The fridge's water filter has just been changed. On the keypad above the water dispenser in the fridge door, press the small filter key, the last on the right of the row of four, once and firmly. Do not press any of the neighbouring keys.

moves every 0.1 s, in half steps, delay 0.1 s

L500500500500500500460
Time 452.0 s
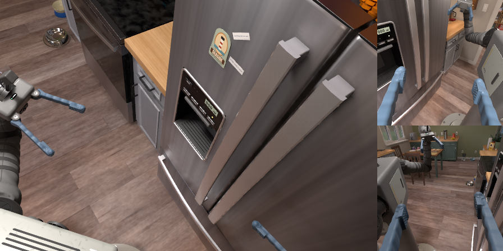C559 R554668271424529558558489581124e596727203 L448669340586539467461508408124e377726363

L511504503500496500460
L530510510499492502460
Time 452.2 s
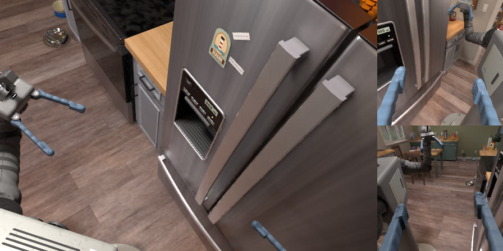C559 R554668271424529558558489581124e596727203 L448669340586539467461508408123e377726363

L557518517499484502460
L582526525497476505460
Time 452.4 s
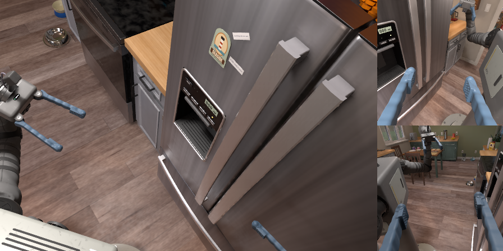C559 R554668271424529558558489581124e596727203 L450670341587539469463508407084e378726363

L604532531497468505460e536506511
L617536533498464507460e545504512
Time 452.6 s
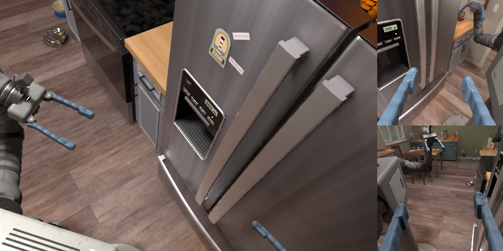C559 R554668271424529558558489581124e596727203 L457672343588540475470507405084e379726364

L626538535495462505460
L629540536495462505460
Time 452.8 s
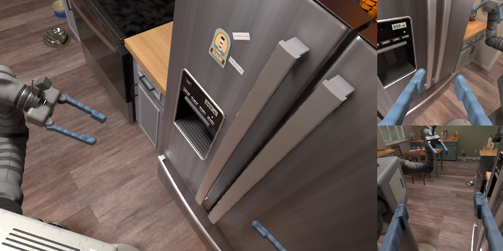C559 R554668271424529558558489581124e596727203 L467675346589542483479505402045e383727365

L629540536495460505460
L629542536498460507460e566486521
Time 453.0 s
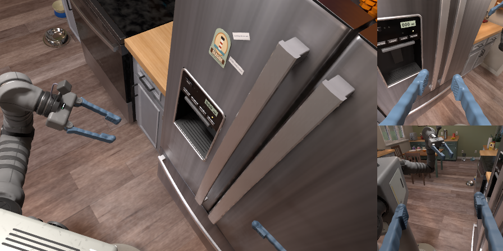C559 R554668271424529558558489581124e596727203 L478678349590544492490503401039e387726366

L628542535498460507472
L628540535497460505500
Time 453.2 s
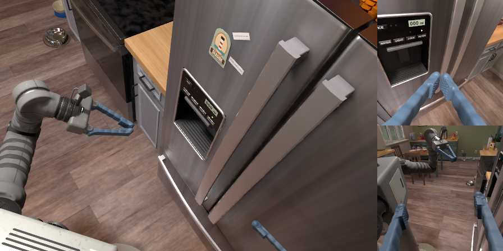C559 R554668271424529558558489581124e596727203 L489682352589546502501502400000e392725368

L629540536497460505500
L629540536497460505500e574452521
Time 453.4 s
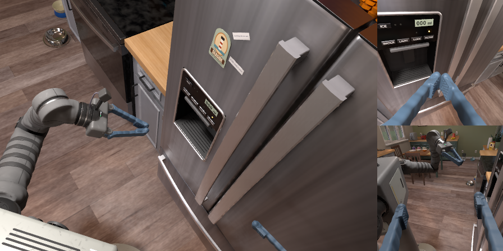C559 R554668271424529558558489581124e596727203 L499685355587548511512501401000e398723370

L627540539496460507500e564432521
L626540541496460507500e560412522
